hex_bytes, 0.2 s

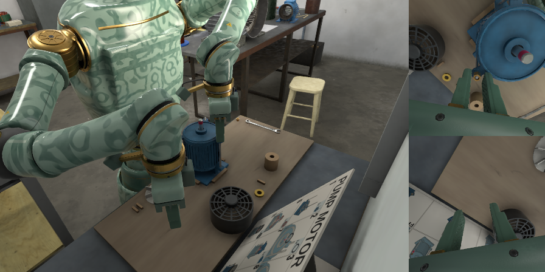R -80 401 316, -1 100 1, -17 -1 99, 39. L 20 387 545, 0 100 0, 0 0 100, 18. Base. Camera 553, -3 58 81, 100 5 0

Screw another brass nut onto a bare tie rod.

800800800800800800A618047F980B7FA80C7EAD80800800800
